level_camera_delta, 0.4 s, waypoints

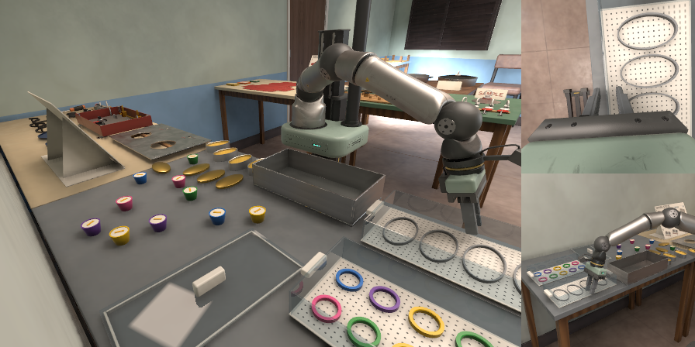R 436 368 479, 25 94 -24, -69 0 -72, 28. Base. Camera 405, -2 43 90, 100 4 0

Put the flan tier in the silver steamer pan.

R500500500500500500472
